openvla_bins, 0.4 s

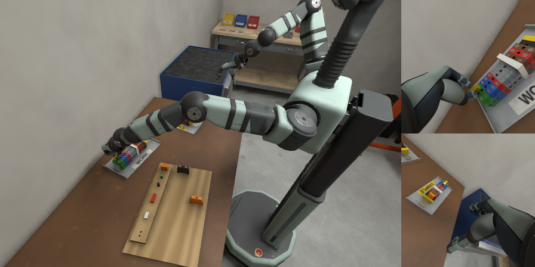R 129 -271 956, -5 74 68, -82 -42 40, 81, tips 13 -10 103, 18 89 104, 3 89 105, -11 90 102. L -366 97 806, -10 72 68, 89 37 -27, 2, tips 13 -29 104, 14 -48 105, 5 -38 53, -8 -36 47. Base. Camera 718, 5 -74 -68

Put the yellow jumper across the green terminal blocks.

128 128 128 128 128 128 255 128 128 128 128 128 128 128 128 128 128 128 128 127 131 131 128 128 128 1 128 128 128 128 128 128 128 128 128 128 128 128 128 128 128
